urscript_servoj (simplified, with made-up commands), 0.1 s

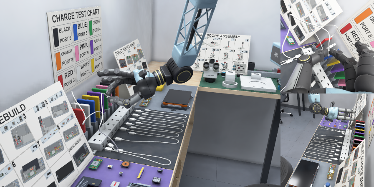R joints -32 58 -29 122 -8 -67 74, 817 119 195, 91 23 -36, 41 -65 63, 0, tips 0 -8 174, 30 94 176, 0 15 177, -30 95 176. Torso joints 601. Base. Camera 640 1054 574, 7 -93 -36, -100 -8 1
servoj([-0.5651, 1.0190, -0.5141, 2.1297, -0.1344, -1.1745, 1.2931])
rq_move(255)
set_thumb([0.000, -0.008, 0.174])
set_index([0.030, 0.094, 0.176])
set_middle([0.000, 0.015, 0.177])
set_ring([-0.030, 0.095, 0.176])
set_torso([0.601])
set_base([0.000, 0.000, 0.0000])

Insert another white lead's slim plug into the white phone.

servoj([-0.5537, 1.0093, -0.4451, 2.1176, 0.0144, -1.1646, 1.3538])
set_thumb([0.000, 0.012, 0.163])
set_middle([0.000, -0.022, 0.156])
set_ring([-0.030, 0.095, 0.177])
set_base([0.000, 0.000, -0.0002])
